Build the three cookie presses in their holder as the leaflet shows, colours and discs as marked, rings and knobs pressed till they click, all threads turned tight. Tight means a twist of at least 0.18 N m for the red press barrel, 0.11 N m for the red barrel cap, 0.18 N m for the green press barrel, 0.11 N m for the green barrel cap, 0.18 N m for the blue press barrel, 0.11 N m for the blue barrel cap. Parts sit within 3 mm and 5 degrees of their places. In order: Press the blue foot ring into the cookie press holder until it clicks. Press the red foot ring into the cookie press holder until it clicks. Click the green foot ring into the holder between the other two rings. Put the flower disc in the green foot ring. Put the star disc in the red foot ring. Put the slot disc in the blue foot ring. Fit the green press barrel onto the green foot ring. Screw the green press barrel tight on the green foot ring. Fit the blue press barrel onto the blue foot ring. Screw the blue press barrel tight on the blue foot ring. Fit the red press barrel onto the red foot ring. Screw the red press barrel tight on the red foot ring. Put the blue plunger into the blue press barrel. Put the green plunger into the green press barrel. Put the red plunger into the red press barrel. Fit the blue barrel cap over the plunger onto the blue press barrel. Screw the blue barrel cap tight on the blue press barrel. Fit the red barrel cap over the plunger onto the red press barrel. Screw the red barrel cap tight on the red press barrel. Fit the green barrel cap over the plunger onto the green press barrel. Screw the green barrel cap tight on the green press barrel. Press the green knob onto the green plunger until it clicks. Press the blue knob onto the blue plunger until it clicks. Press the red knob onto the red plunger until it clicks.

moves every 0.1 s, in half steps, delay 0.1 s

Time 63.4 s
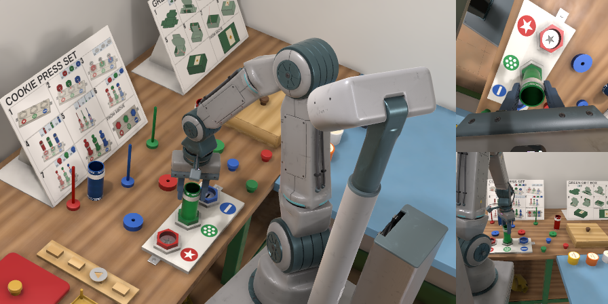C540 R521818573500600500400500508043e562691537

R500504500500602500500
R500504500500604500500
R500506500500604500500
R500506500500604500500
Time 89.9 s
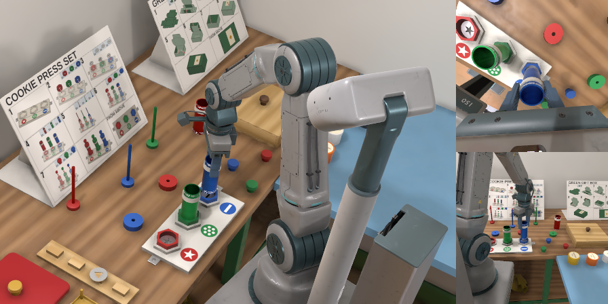C540 R532812594500600500481500598044e562692540

R500516500
R500516500499500502500
R500514500
R500508500
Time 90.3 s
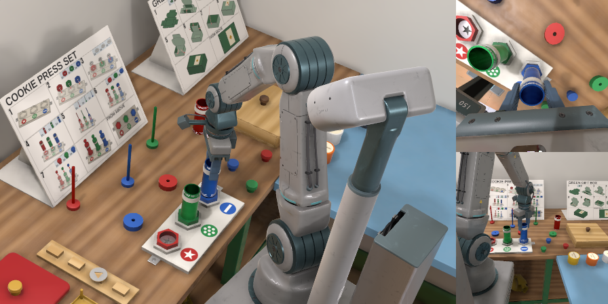C540 R532815594499600499482501598044e562692541

R500504500
hold
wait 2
R500508500
R500518500
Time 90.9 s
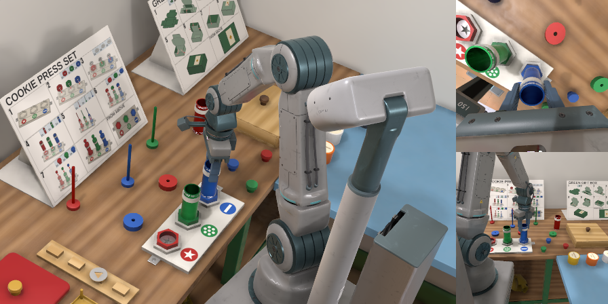C540 R532816594499600499481501598044e561693542

R501516498
hold
hold
R502508501500500500510
